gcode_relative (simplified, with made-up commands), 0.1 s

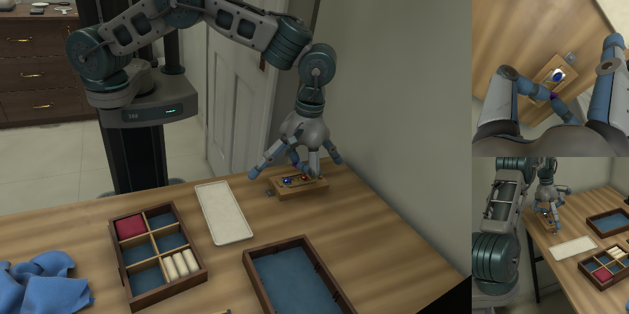R 545 316 63, 1 2 -100, -99 10 -1, 8, tips 0 -13 127, 116 0 145, 0 14 128, -116 0 145. Camera 1005 -77 512, -73 36 -59, 40 92 6

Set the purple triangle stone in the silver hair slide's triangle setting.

G91 G1 X0.1 Y1.1 Z-3.3 A-0.1 B0.2 C0.1 S5.2
M100 (thumb) 0.0 -0.1 1.0
